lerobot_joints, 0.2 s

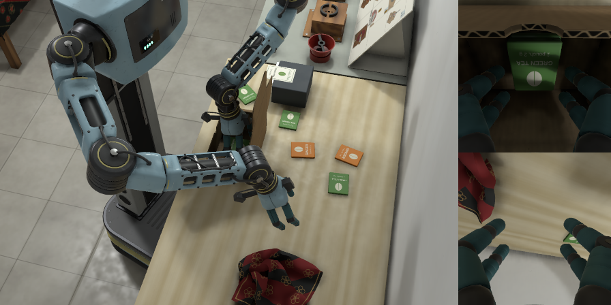R joints 79 38 -100 87 76 -51 -75, 570 -127 130, 29 23 -93, -62 79 0, 68, tips 19 -42 131, 19 42 131, -19 42 131, -19 -42 131. L joints 81 15 -124 113 54 -69 40, 331 42 46, 21 7 -98, -31 95 0, 70, tips 18 43 131, 19 -43 131, -19 -41 131, -19 40 131. Torso joints 771. Base. Camera 865 -760 1311, -35 48 -80, 84 55 -4
{"right_j1.pos": 78.6, "right_j2.pos": 38.3, "right_j3.pos": -99.7, "right_j4.pos": 87.0, "right_j5.pos": 75.6, "right_j6.pos": -51.4, "right_j7.pos": -74.5, "right_grip.pos": 61, "right_thumb_x.pos": 18.6, "right_thumb_y.pos": -41.9, "right_thumb_z.pos": 131.0, "right_index_x.pos": 18.6, "right_index_y.pos": 42.1, "right_index_z.pos": 131.4, "right_middle_x.pos": -18.6, "right_middle_y.pos": 41.8, "right_middle_z.pos": 131.2, "right_ring_x.pos": -18.6, "right_ring_y.pos": -41.9, "right_ring_z.pos": 131.0, "left_j1.pos": 80.7, "left_j2.pos": 14.7, "left_j3.pos": -124.2, "left_j4.pos": 112.6, "left_j5.pos": 53.8, "left_j6.pos": -69.0, "left_j7.pos": 39.9, "left_grip.pos": 62, "left_thumb_x.pos": 18.2, "left_thumb_y.pos": 42.9, "left_thumb_z.pos": 131.2, "left_index_x.pos": 18.6, "left_index_y.pos": -43.0, "left_index_z.pos": 131.1, "left_middle_x.pos": -18.6, "left_middle_y.pos": -40.5, "left_middle_z.pos": 130.9, "left_ring_x.pos": -18.6, "left_ring_y.pos": 40.3, "left_ring_z.pos": 131.4, "t1.pos": 771.0, "forward.pos": 0.0, "left.pos": 0.0, "turn_left.pos": 0.0}

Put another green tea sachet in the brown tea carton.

{"right_j1.pos": 78.6, "right_j2.pos": 38.3, "right_j3.pos": -99.7, "right_j4.pos": 87.0, "right_j5.pos": 75.6, "right_j6.pos": -51.4, "right_j7.pos": -74.5, "right_grip.pos": 61, "right_thumb_x.pos": 18.6, "right_thumb_y.pos": -41.9, "right_thumb_z.pos": 131.0, "right_index_x.pos": 18.6, "right_index_y.pos": 42.7, "right_index_z.pos": 131.3, "right_middle_x.pos": -18.6, "right_middle_y.pos": 41.4, "right_middle_z.pos": 131.4, "right_ring_x.pos": -18.6, "right_ring_y.pos": -41.3, "right_ring_z.pos": 131.5, "left_j1.pos": 81.0, "left_j2.pos": 14.8, "left_j3.pos": -124.0, "left_j4.pos": 113.0, "left_j5.pos": 54.1, "left_j6.pos": -69.2, "left_j7.pos": 39.9, "left_grip.pos": 61, "left_thumb_x.pos": 18.2, "left_thumb_y.pos": 42.8, "left_thumb_z.pos": 131.3, "left_index_x.pos": 18.6, "left_index_y.pos": -42.5, "left_index_z.pos": 131.2, "left_middle_x.pos": -18.6, "left_middle_y.pos": -41.9, "left_middle_z.pos": 130.8, "left_ring_x.pos": -18.6, "left_ring_y.pos": 41.7, "left_ring_z.pos": 131.4, "t1.pos": 771.0, "forward.pos": 0.0, "left.pos": 0.0, "turn_left.pos": 0.0}
